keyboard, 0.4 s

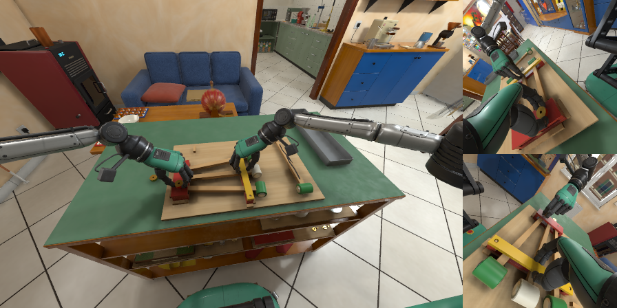R 52 429 356, -5 100 -1, -99 -5 -15, 18, tips 15 30 124, 24 63 125, 6 63 125, -10 43 56, -22 42 51. L -162 418 283, 3 100 1, -99 4 -10, 19, tips 16 -31 124, 23 -64 125, 6 -65 125, -10 -43 56, -22 -42 51. Base. Head -8 37. Camera 484, 1 71 71, 100 -2 0

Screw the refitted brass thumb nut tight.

R> x15 L> a1 w1 e48 x15 thumb 0 -1 0
